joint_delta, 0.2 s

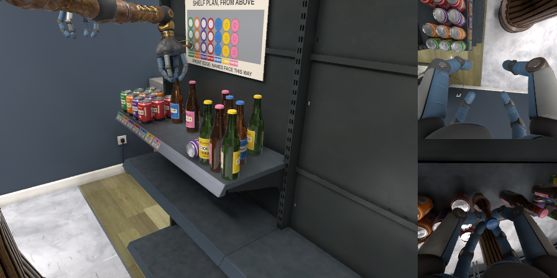R joints -49 81 75 23 -87 -95 164, 757 214 215, 0 -28 -96, -74 -65 19, 23, tips 0 -19 177, 27 0 179, 0 24 179, -17 0 178. L joints 100 106 -83 127 107 -86 78, 439 522 404, 0 0 -100, -63 -78 0, 100, tips 0 60 179, 59 0 179, 0 -60 179, -59 0 179. Torso joints 601. Base. Camera 55 -1051 502, 54 75 -38, 82 -58 1

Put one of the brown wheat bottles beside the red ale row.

R501500500499500500500502t500498499i501500499m500501499r498500499 L500500500500500500500501t500499500i500500500m500500500r500500500 B500500500
